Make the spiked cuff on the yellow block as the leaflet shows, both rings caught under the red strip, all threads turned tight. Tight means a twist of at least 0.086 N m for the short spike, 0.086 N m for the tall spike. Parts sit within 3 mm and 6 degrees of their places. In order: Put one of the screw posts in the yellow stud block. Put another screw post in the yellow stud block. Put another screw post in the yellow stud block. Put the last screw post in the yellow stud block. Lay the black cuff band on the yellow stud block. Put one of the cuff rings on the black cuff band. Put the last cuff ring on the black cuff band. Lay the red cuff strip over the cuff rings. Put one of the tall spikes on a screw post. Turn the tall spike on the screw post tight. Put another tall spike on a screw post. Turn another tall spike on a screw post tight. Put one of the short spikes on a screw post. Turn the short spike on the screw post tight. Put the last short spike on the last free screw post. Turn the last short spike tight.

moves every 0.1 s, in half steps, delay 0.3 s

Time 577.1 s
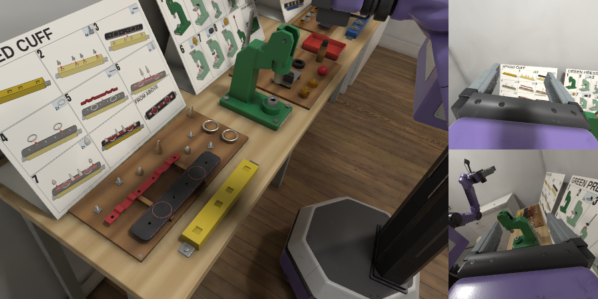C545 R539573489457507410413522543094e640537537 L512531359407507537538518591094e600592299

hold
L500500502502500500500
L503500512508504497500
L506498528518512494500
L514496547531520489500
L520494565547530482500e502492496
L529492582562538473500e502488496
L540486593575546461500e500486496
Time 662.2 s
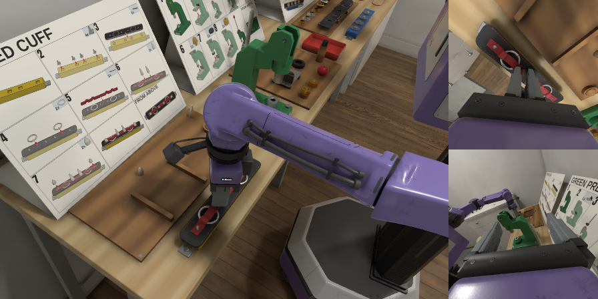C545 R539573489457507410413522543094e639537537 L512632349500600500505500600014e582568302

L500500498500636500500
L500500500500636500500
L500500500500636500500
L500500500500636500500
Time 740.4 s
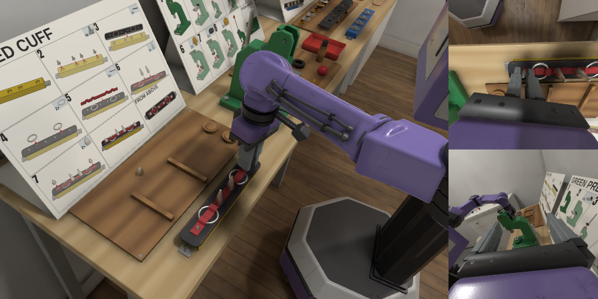C545 R539573489457507410413522543094e639537537 L527632373500600500427500431014e576562306

L500500500500638500500
L500500500500636502500
L500500500500636502500
L500500500500636500500
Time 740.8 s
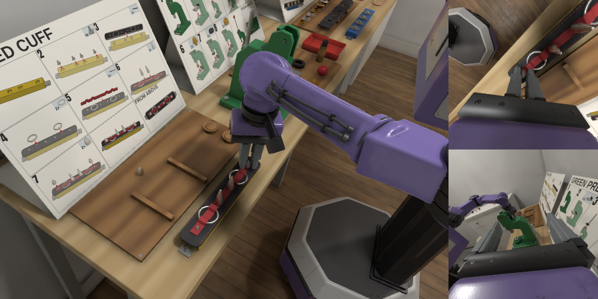C545 R539573489457507410413522543094e639537537 L527632373500600500400500504014e576562306

L500500500500638500500
L500500500500638500500
L500500500500638502500
L500500500500636500500
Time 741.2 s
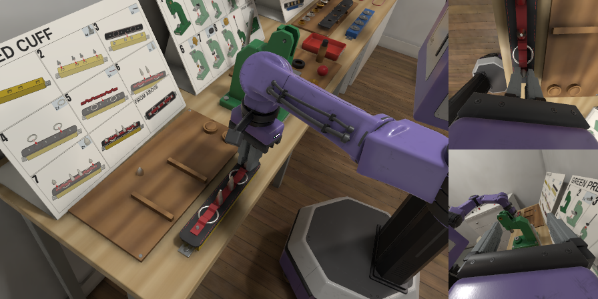C545 R539573489457507410413522543094e639537537 L527632373500600501436500577014e576562306

L500500500500636500500
L500500500500636500500
L500500500500636500500
L500500500500638500500
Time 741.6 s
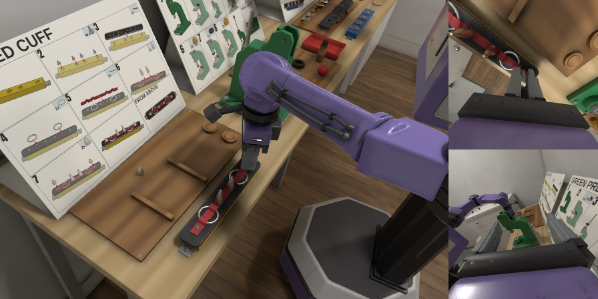C545 R539573489457507410413522543094e639537537 L527632373500600500514500599014e576561306

L500500500500638500500e500506498
L500500500500638500500
L500500500500636500500
L500500500502636500500
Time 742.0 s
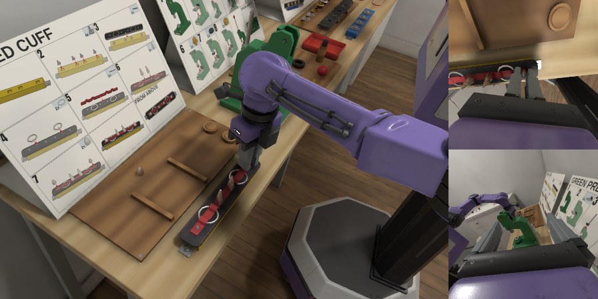C545 R539573489457507410413522543094e639537537 L527632373500600500576500565014e575560307

L500500500500636500500
L500500500500636500500
L500500500500638500500
L500500500500638500500
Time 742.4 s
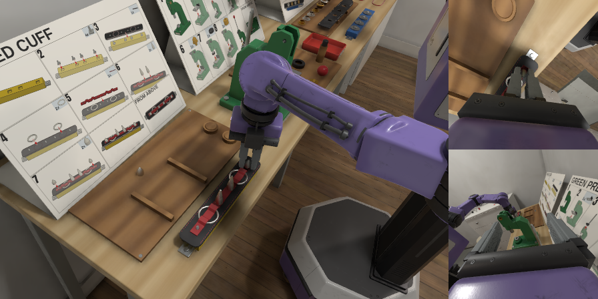C545 R539573489457507410413522543094e639537537 L527633373500600500597500476014e575561306

L500500500500638500500
L500500500500636500500
L500500500500628500500
L500500500500590500500
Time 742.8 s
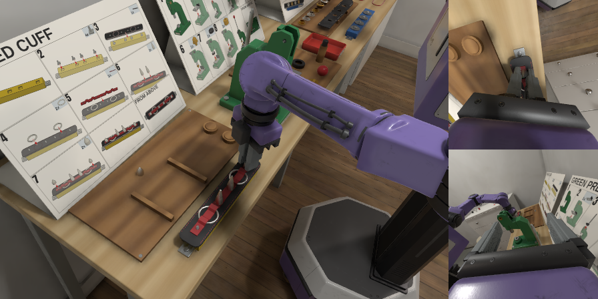C545 R539573489457507410413522543094e639537537 L527633373500600500556500417014e575560306

L500500500500546500500
hold
hold
hold
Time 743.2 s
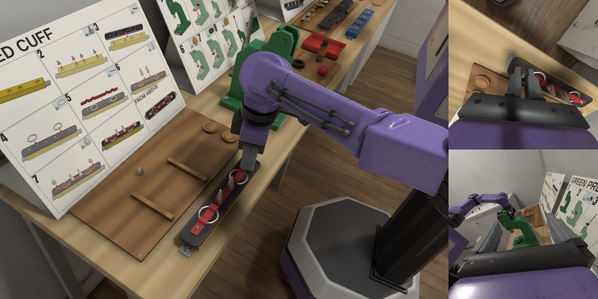C545 R539573489457507410413522543094e639537537 L527633373500600500474500404014e575559307

L500500500500500500510
L500500500500500500508
hold
hold
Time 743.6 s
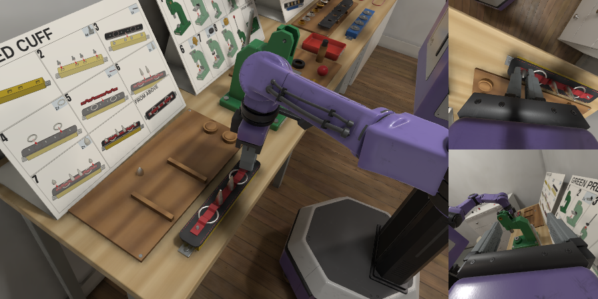C545 R539573489457507410413522543094e639537537 L527633373500600500468500405014e575559307

L500500500500492500500
L500498500500454500500
L500498500500410500500
L500498500500378500500
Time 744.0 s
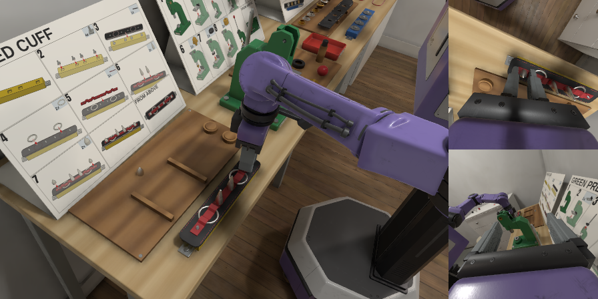C545 R539573489457507410413522543094e639537537 L527633373500600500468500405022e575559307

L500498500500366500500
L500498500500364500500
L502500500500364500500
L502500500500364500500
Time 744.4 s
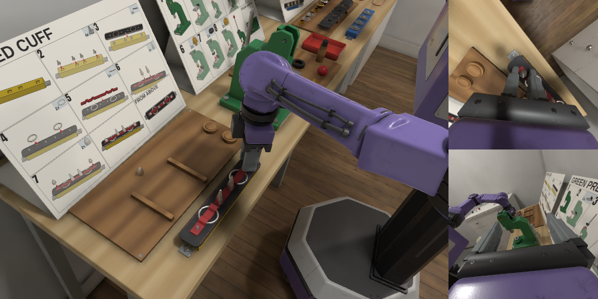C545 R539573489457507410413522543094e639537537 L527632373500600500521500402022e575559307

L500500500500362500500
L500500500500362500500
L500500500500362500500
L500500500500364500500
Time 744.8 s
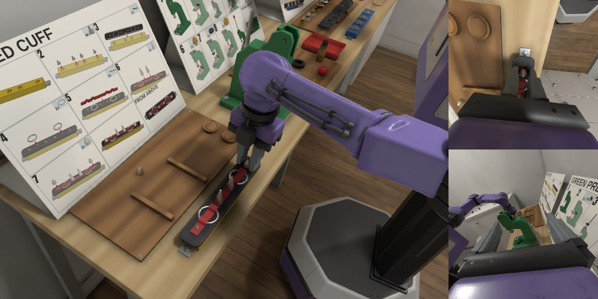C545 R539573489457507410413522543094e639537537 L527632373500600500586500450022e575560306

L500500500500364500500
L500500500500364500500
L500500500500364500500
L500500500500364500500
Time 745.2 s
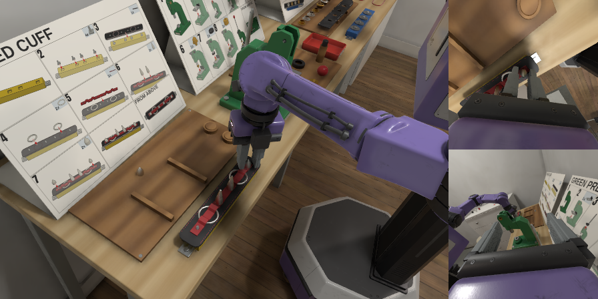C545 R539573489457507410413522543094e639537537 L527632373500600500595500531022e575561306

L500500500500364500500
L500500502500362500500
L500500502500362500500
L500500500498362500500
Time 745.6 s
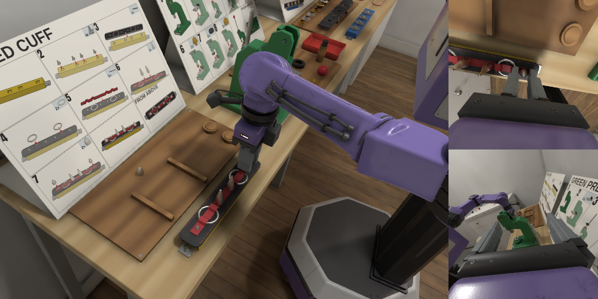C545 R539573489457507410413522543094e639537537 L527632373500600500550499586022e576561306

L500500500498364500500
L500500500500364500500
L500500500500364500500
L500500500500364500500
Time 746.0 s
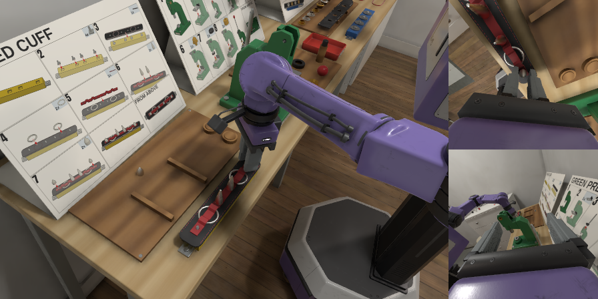C545 R539573489457507410413522543094e639537537 L527632373500600500459500591022e576562306

L500498500500364500500
L500498500500362500500
L502500500500362500500
L502500500500362500500
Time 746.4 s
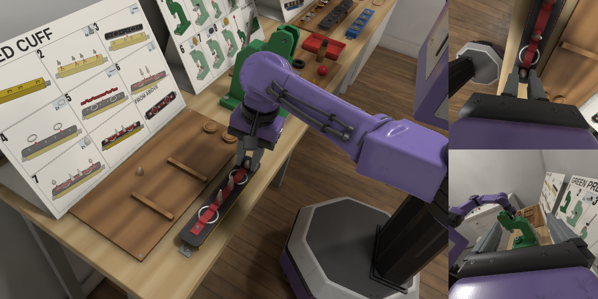C545 R539573489457507410413522543094e639537537 L527632373500600500405500532022e576562306

L500500500500372500500
L500500500500410500500
L500500500500454500478
hold
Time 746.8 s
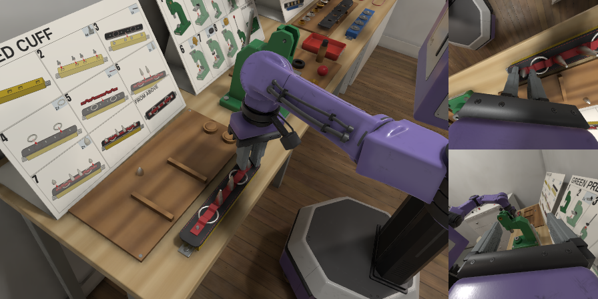C545 R539573489457507410413522543094e639537537 L527632373499600500413499450022e576562306

hold
hold
hold
hold
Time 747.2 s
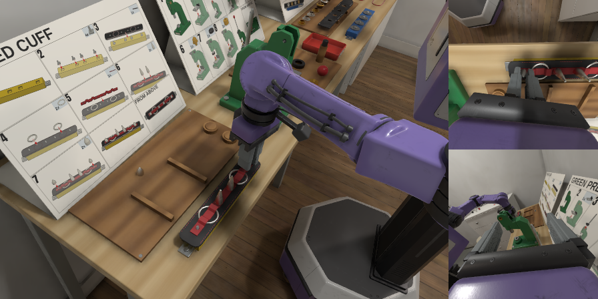C545 R539573489457507410413522543094e639537537 L527632373500600500432499427014e576562306

L500500500500546500500
L500500500500594500500
L500500500500628500500
L500500500500634500500
L500500500500636500500
L500500500500636500500
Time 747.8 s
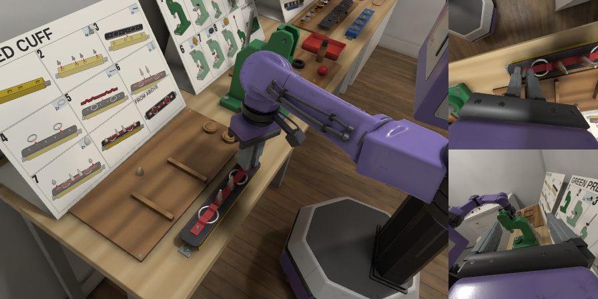C545 R539573489457507410413522543094e639537537 L527632373499600500416499445014e576562306

L500500500500638500500
L500500500500638500500
L500500500500636500500
L500500500500636500500
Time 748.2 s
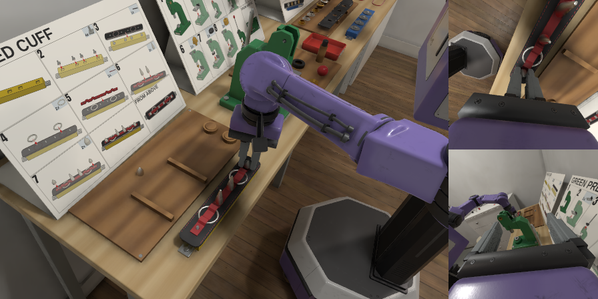C545 R539573489457507410413522543094e639537537 L527632373500600500406500534014e576562306

L500500500500636502500
L500500500500638502500
L500500500500638500500
L500500500500638500500
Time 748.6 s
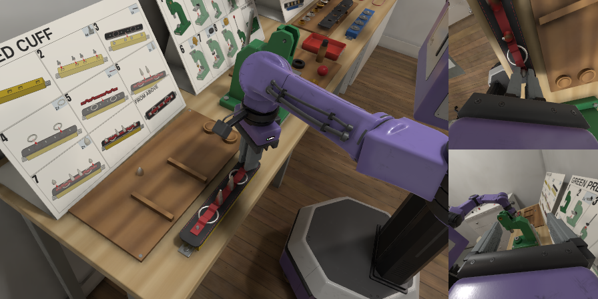C545 R539573489457507410413522543094e639537537 L527632373500600500463500593014e576561306

L500500500500636500500
L500500500500636500500
L500500500500636500500
L500500500500636500500e500504500
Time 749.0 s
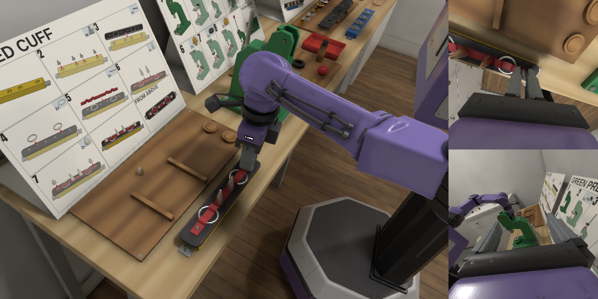C545 R539573489457507410413522543094e639537537 L527632373500600500544500590014e575561306

L500500500500638500500
L500500500500638500500
L500500500500638498500
L500500500500636498500
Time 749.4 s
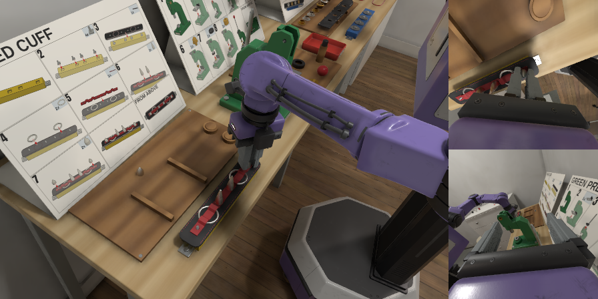C545 R539573489457507410413522543094e639537537 L527633373500600500596500528014e575560306

L500500500500636500500
L500500500500636500500
L500500500500636500500
L500500500500638500500
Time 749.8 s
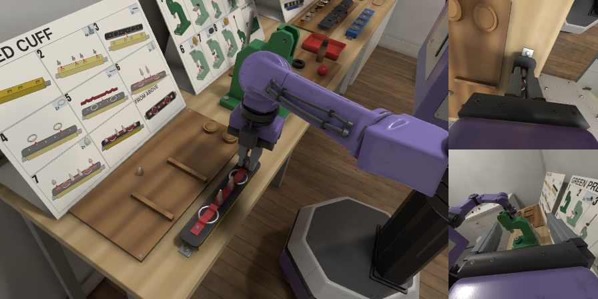C545 R539573489457507410413522543094e639537537 L527633373500600500585499447014e575560307

L500500500500638500500
L500500500500630500500
L500500500500590500500
hold
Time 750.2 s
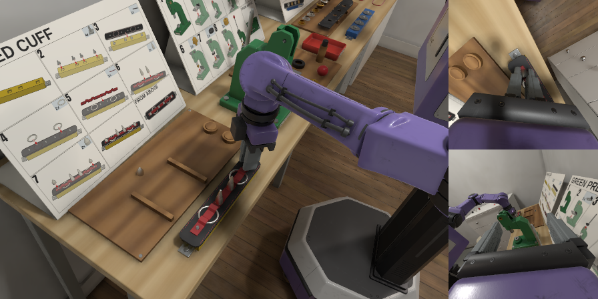C545 R539573489457507410413522543094e639537537 L527633373500600500517500401014e575559307

L500500500500514500500
hold
hold
L500500500500500500510
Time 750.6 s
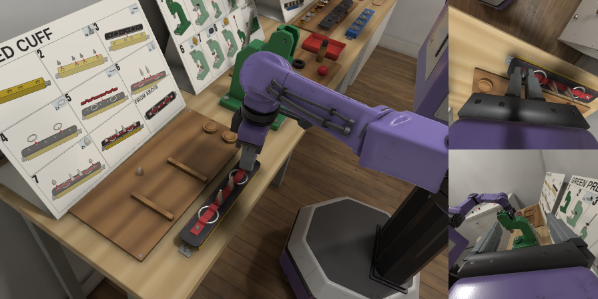C545 R539573489457507410413522543094e639537537 L527633373500600500468500405014e575558307

L500500500500500500508
hold
hold
L500500500500492500500
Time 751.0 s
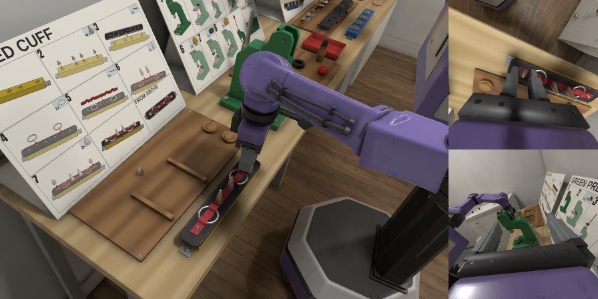C545 R539573489457507410413522543094e639537537 L527633373500600500467500406024e575558307

L500498500500452500500
L502498500500408500500
L502498500500378500500
L502500500500366500500
L500498500500364500500
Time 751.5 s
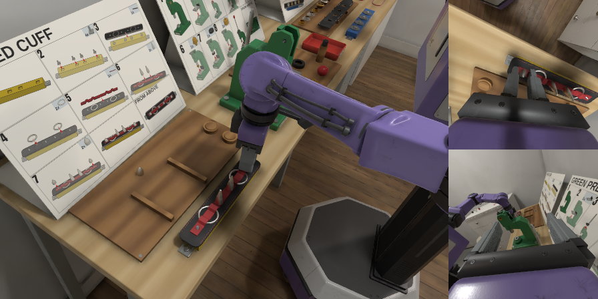C545 R539573489457507410413522543094e639537537 L527633373500600500475500403022e575558307

L500500500500364500500
L500500500500364500500
L500500500500364500500
L500500500500362500500
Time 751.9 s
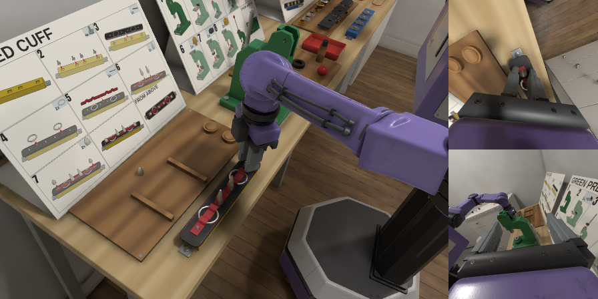C545 R539573489457507410413522543094e639537537 L527632373500600500540500409022e575559307

L500500500500362500500
L500500500500364500500
L500500500500364500500
L500500500500364502500
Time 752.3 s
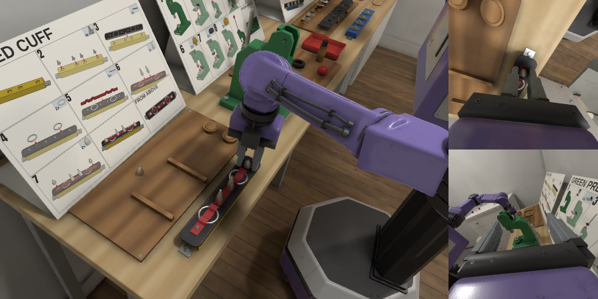C545 R539573489457507410413522543094e639537537 L527632373500600500595500468022e575560307

L500500500500364502500
L500500500500364500500
L500498502500364500500
L500500502500362500500
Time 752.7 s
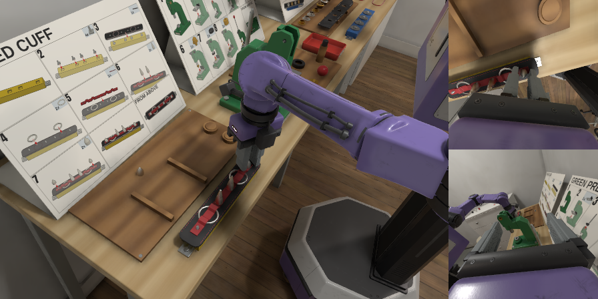C545 R539573489457507410413522543094e639537537 L527632373501600500587499549022e575561306

L500500500500362500500
L500500500500362500500
L500500500500364500500
L500500500500364500500
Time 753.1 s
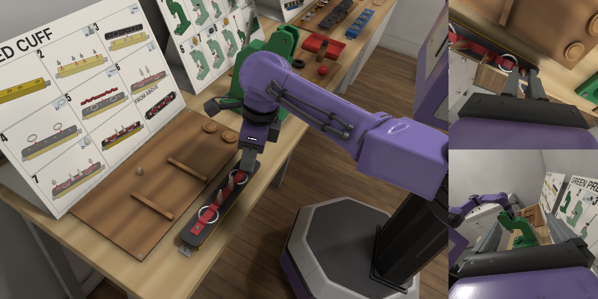C545 R539573489457507410413522543094e639537537 L527632373500600500522500598022e576561306

L500500500500364500500
L500500500500364500500
L502500500500364500500
L500500500500364500500
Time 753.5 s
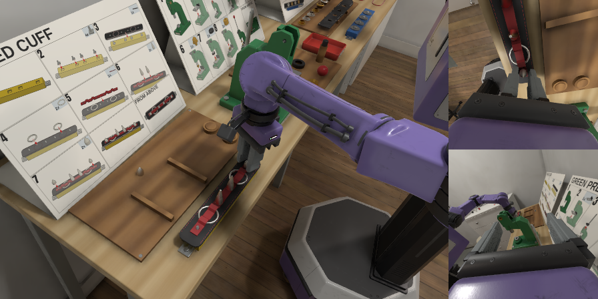C545 R539573489457507410413522543094e639537537 L527632373500600500434500575022e576562306

L500498500500362500500
L500500500500362500500
L500500500500370500500
L500500500500410500500
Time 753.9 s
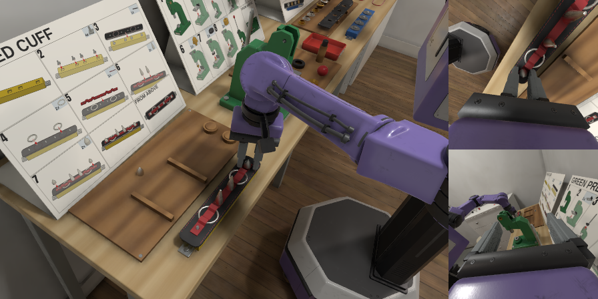C545 R539573489457507410413522543094e639537537 L527632373500600500401499512022e576562306

L500498500500454500478
hold
hold
hold
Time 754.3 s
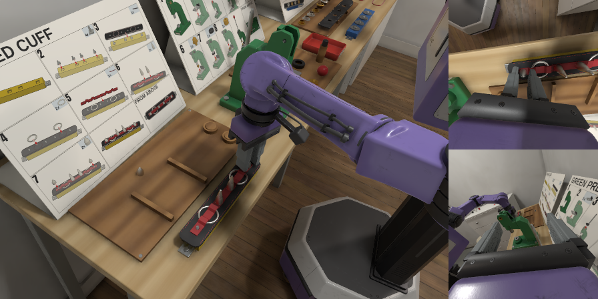C545 R539573489457507410413522543094e639537537 L527632373499600500423499436022e576562306

hold
hold
hold
hold
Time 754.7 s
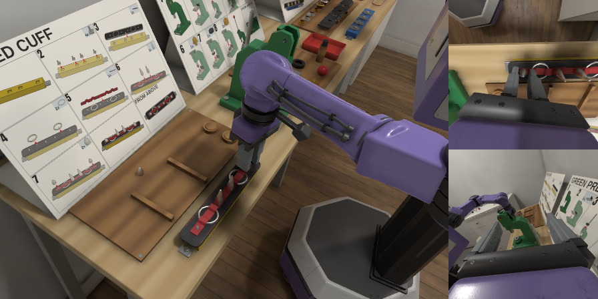C545 R539573489457507410413522543094e639537537 L527632373499600500431499427022e576562306

L500500500500546500500
L500500500500594500500
L500500500500628500500
L500500500500634500500
L500500500500636500500
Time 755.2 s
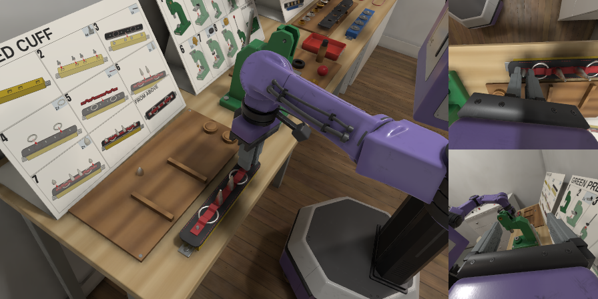C545 R539573489457507410413522543094e639537537 L527632373499600500427499432014e576562306

L500500500500636500500
L500500500500636500500
L500500500500636500500
L500500500500638500500
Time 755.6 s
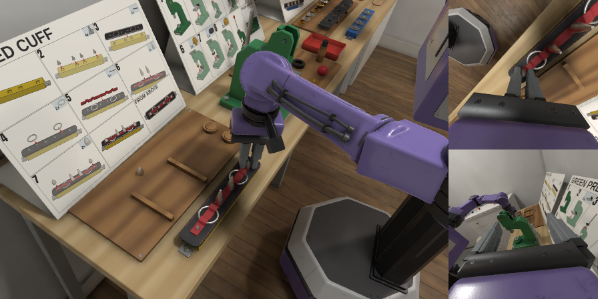C545 R539573489457507410413522543094e639537537 L527632373500600500400500504014e576562306

L500500500500638502500
L500500500500638502500
L500500500500636502500
L500500500500636500500
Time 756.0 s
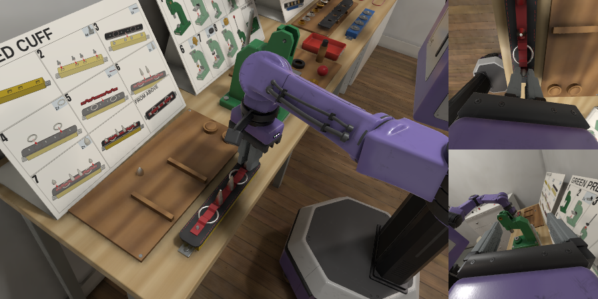C545 R539573489457507410413522543094e639537537 L527632373500600500436500577014e576561306

L500500500500636500500
L500500500500636500500
L500500500500636500500e500506498
L500500500500638500500
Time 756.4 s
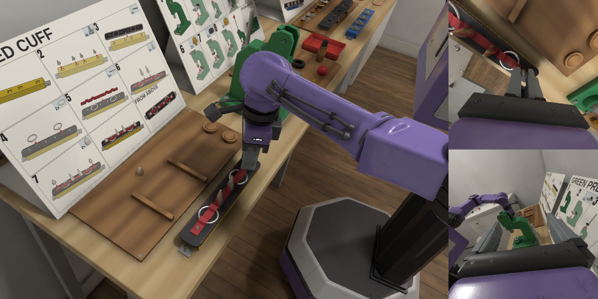C545 R539573489457507410413522543094e639537537 L527632373500600500514500599014e576561306

L500500500500638500500
L500500500500636500500
L500500500500636500500
L500500500500636500500
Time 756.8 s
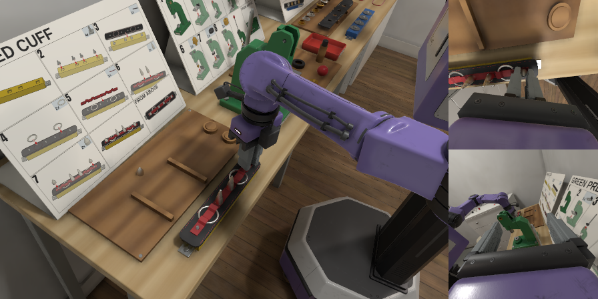C545 R539573489457507410413522543094e639537537 L527632373500600500577500564014e575561306

L500500500500638498500
L500500500500636498500
L500500500500636498500
L500500500500636500500
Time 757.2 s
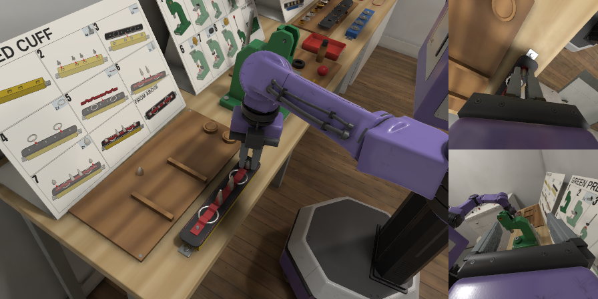C545 R539573489457507410413522543094e639537537 L527632373500600500597500476014e576561306

L500500500500638500500
L500500500500638500500
L500500500500630500500
L500500500500590500500
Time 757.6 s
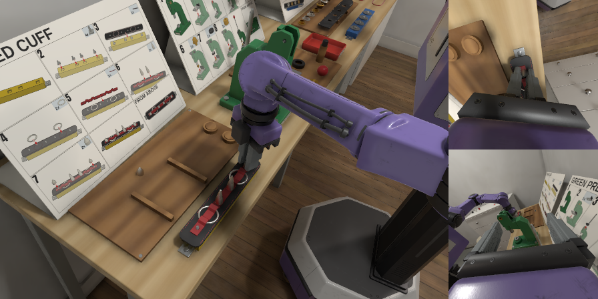C545 R539573489457507410413522543094e639537537 L527632373500600500547499412014e575560307

L500500500500546500500
hold
hold
hold
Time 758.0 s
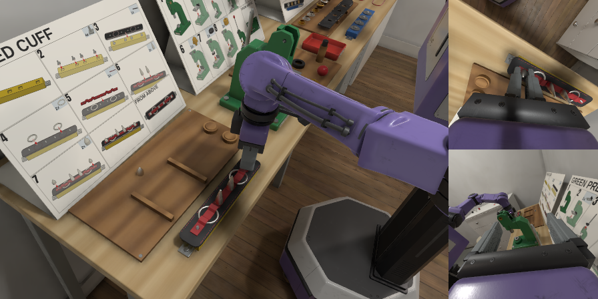C545 R539573489457507410413522543094e639537537 L527632373500600500473500404014e575559307

L500500500500500500510
L500500500500500500508
hold
hold
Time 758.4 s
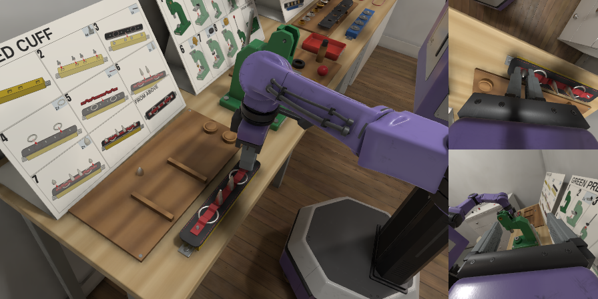C545 R539573489457507410413522543094e639537537 L527632373500600500467500406014e575558307

L502500500500492500500
L502500500500460500500
L502498500500424500500
L500498500500398500500
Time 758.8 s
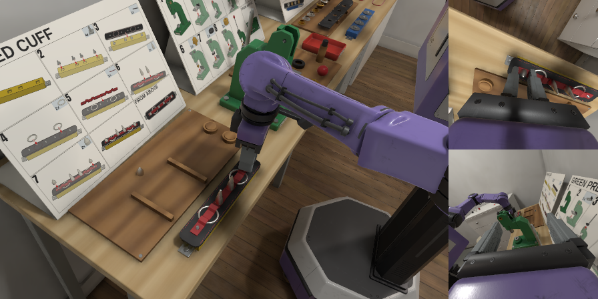C545 R539573489457507410413522543094e639537537 L527632373500600500467500406022e575558307

L500498500500388500500
L500500500500384500500
L500500500500390500500
L500500500500424500500
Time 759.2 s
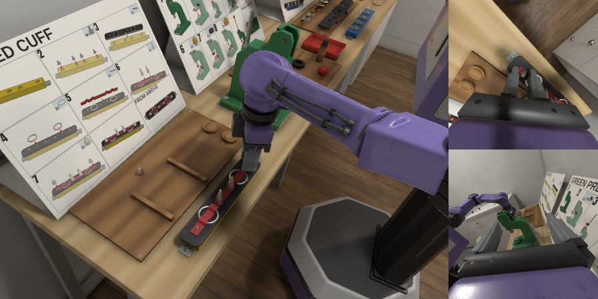C545 R539573489457507410413522543094e639537537 L527632373500600500512500401022e575559307

L500500500500462500478
L500500500
hold
hold
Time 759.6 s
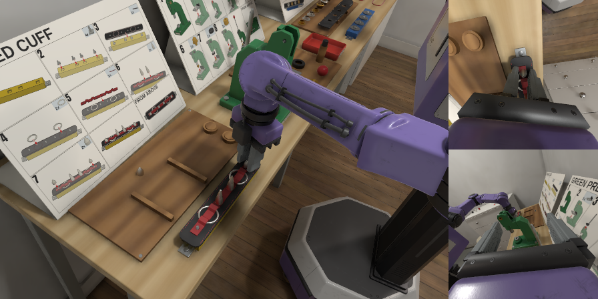C545 R539573489457507410413522543094e639537537 L527632373500600500565499424018e575559307

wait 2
L500500500500536500500
L500500500500572500500
L500500500500598500500
L500500500500604500500
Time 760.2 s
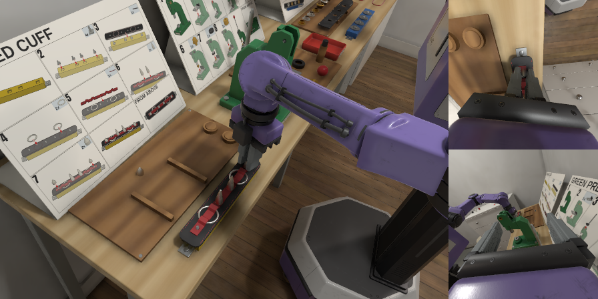C545 R539573489457507410413522543094e639537537 L527632373501600500566499425014e575559307

L500500500500604500500
L500500500500600500500
L500500500500570500500
hold
